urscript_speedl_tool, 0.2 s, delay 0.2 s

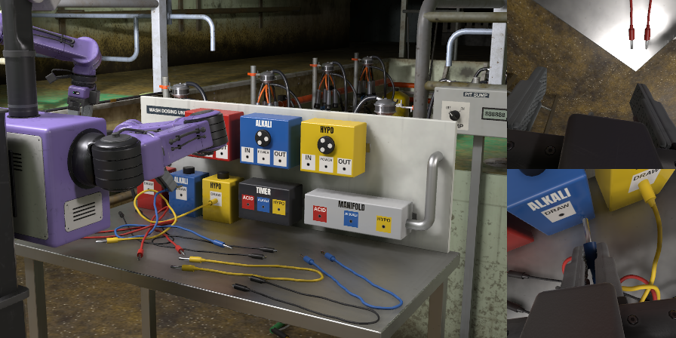R -240 493 2001, 44 77 46, 74 -1 -68, 13. L -485 328 1980, -14 99 2, -11 0 -99, 94. Base. Camera 610, 0 22 98, 100 0 0

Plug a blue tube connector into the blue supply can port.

speedl(in_tool([0.026, -0.008, 0.050, 0.09, 0.00, -0.06]), a=5) # right
rq_move(255) # right
speedl(in_tool([0.000, 0.000, 0.000, 0.00, 0.00, 0.00]), a=5) # left
rq_move(0) # left
set_base([0.000, 0.000, 0.00])
